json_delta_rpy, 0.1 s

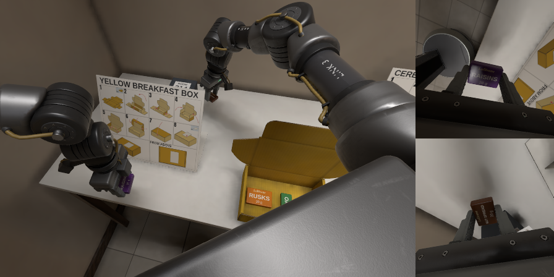R 703 -300 93, 16 6 -99, -37 93 0, 39. L 421 101 141, 0 0 -100, 90 -43 0, 57. Base. Camera 117 -29 676, 53 -23 -81, -40 -92 0

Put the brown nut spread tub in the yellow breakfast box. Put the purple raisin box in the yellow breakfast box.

{"right": {"position": {"x": -0.3, "y": 0.1, "z": 0.3}, "grip": 0.33}, "left": {"grip": 0.50}}
